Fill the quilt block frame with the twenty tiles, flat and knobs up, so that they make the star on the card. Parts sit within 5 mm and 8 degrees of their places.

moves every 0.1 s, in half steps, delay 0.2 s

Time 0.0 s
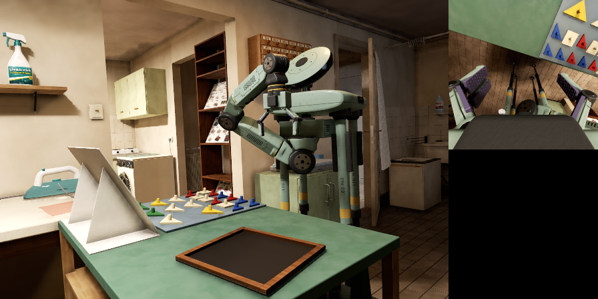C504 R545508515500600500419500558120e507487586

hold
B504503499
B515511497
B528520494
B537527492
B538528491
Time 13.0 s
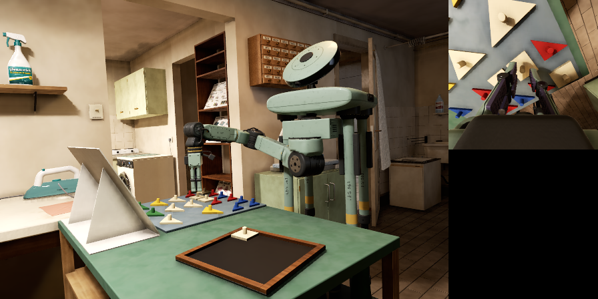C504 R466560575500600500502500600024e535514632

R500526497
R498528499
R499522502
R500512500
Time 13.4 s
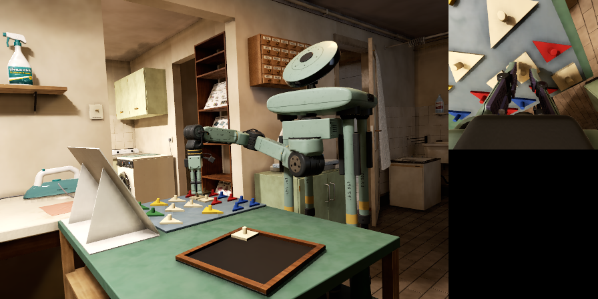C504 R466564575500600499502501600024e535515632

hold
hold
R500500500500500500476
hold
hold
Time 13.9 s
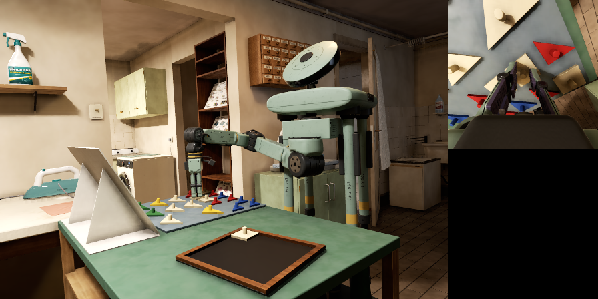C504 R466566575500600500502500600024e535517632

hold
hold
hold
hold
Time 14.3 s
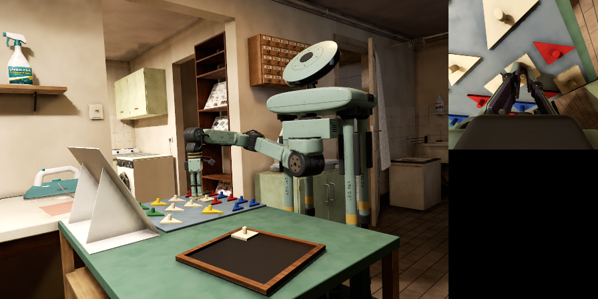C504 R466566575500600500502500600010e535517632

hold
R500496500
R500480500
R500464497
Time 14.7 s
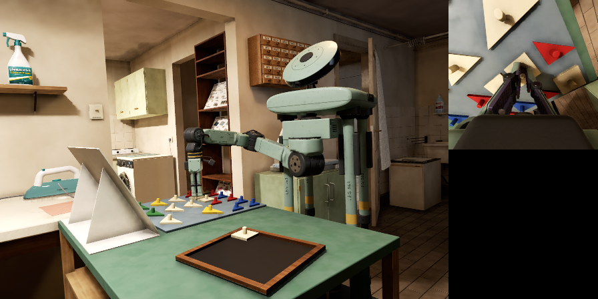C504 R466566575500600500502500600009e535517632

R501460488
R503468477503498500500
R504480452500496500500
R508488428500496500500
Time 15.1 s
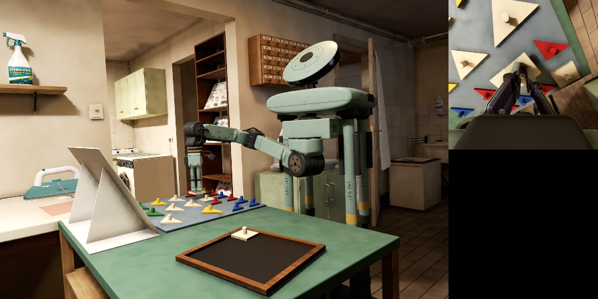C504 R466559574500600500502500600009e534514631

R511494397500496500500
R514496377500496500500
R513498369500496500500
R513500371500496500500e438480430
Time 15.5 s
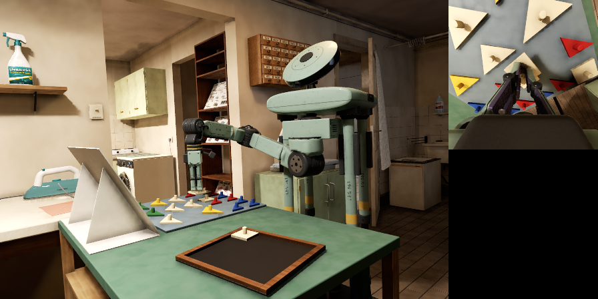C504 R467557556500600500499500600009e527511625

R515500373497496500500e442482425
R515500368497496500500e442484415
R513500369497496500500e444488409
R513500371499496502500
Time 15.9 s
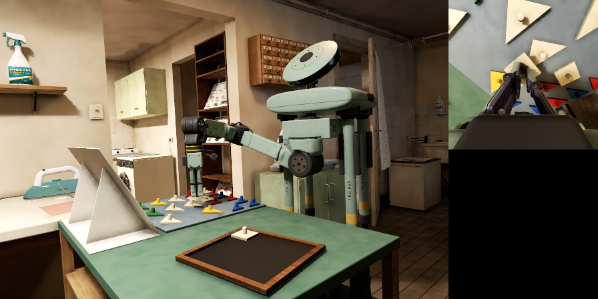C504 R470557528500600500496500600009e514506610

R514500370499496502500
R514500370499496502500
R513500371498496499500
R511500370497496500500
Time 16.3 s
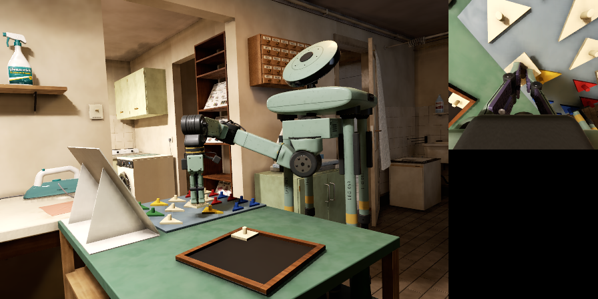C504 R473557501500600501493499600008e502504589

R511500370499496502500
R513500371499494502500
R513500371
R513502369499496502500
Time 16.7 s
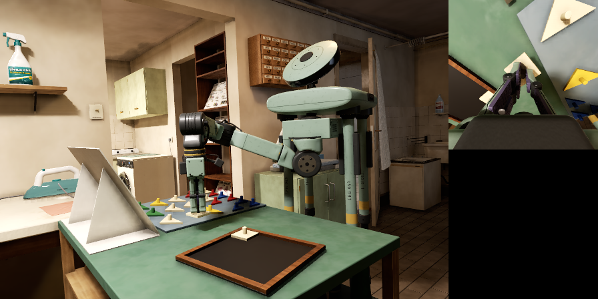C504 R476557473501600501490499599008e496504564

R512500373499496502500
R512500373499496502500
R511504377498496503500
R511510387498496503500
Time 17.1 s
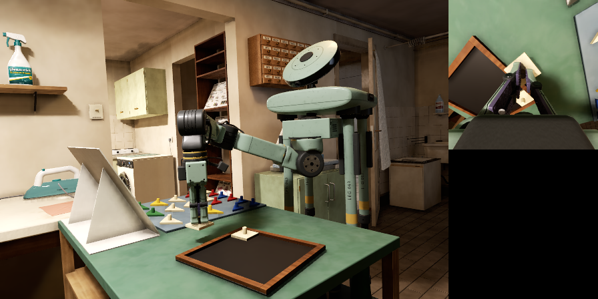C504 R479557446501600501487499599008e497507536

R506512416499496502500
R503510444
R498508473
R497504490
